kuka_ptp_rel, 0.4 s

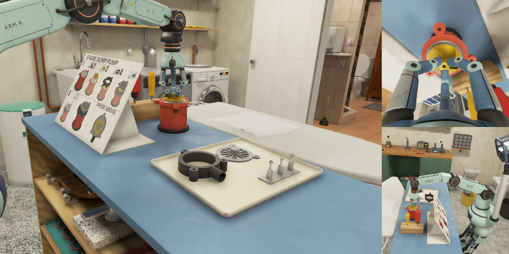R joints -6 57 39 -2 78 -104, 686 59 144, 2 -3 -100, -34 94 -4, 15, tips 0 -16 146, 11 6 145, -17 8 146. Torso joints 313. Base. Camera -2 -778 358, 65 69 -31, 74 -67 4

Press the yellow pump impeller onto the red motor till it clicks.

PTP_REL {A1 -0.13, A2 0.65, A3 0.18, A4 -0.48, A5 -0.90, A6 0.25}
GRIP(0.3)
SET_thumb({thumb_x 0.0, thumb_y -2.9, thumb_z 2.2})
SET_index({index_x -3.0, index_y 0.7, index_z -0.9})
SET_middle({middle_x 2.7, middle_y 2.7, middle_z -1.2})
